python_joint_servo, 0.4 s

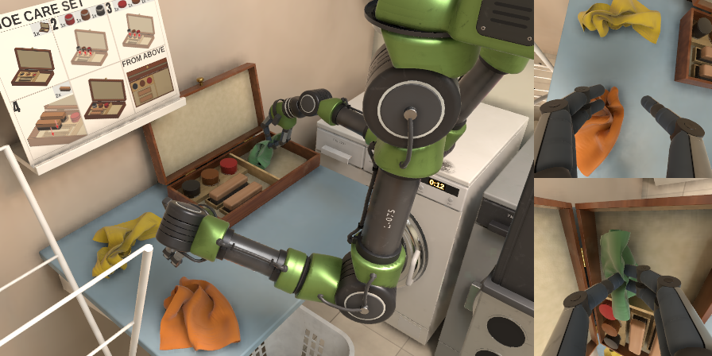R joints 3 15 79 15 -33 163, 712 -229 966, 38 4 -92, -92 -9 -38, 0, tips 0 -7 143, 12 8 146, -12 7 146. L joints 28 -3 111 55 -98 70, 510 296 1022, 49 -9 -87, 6 -99 13, 50, tips 0 34 146, 12 -33 146, -12 -33 147. Torso joints 769. Base. Camera -179 808 1815, 53 -61 -59, -75 -66 -1
right.servo_j([0.052, 0.270, 1.372, 0.261, -0.571, 2.851])
right.gripper.move(0.000)
right.move_thumb(0.000, -0.007, 0.143)
right.move_index(0.012, 0.008, 0.146)
right.move_middle(-0.012, 0.007, 0.146)
left.servo_j([0.484, -0.054, 1.944, 0.968, -1.716, 1.229])
left.gripper.move(0.050)
left.move_thumb(0.000, 0.034, 0.146)
left.move_index(0.012, -0.033, 0.146)
left.move_middle(-0.012, -0.033, 0.147)
torso.move(0.769)
base.move(0.000, 0.000, 0.000)

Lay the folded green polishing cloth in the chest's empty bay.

right.servo_j([0.055, 0.232, 1.397, 0.276, -0.543, 2.832])
right.move_thumb(0.000, 0.002, 0.139)
right.move_index(0.012, -0.001, 0.142)
right.move_middle(-0.012, -0.003, 0.142)
left.move_thumb(0.000, 0.035, 0.145)
left.move_index(0.012, -0.034, 0.146)
left.move_middle(-0.012, -0.034, 0.146)
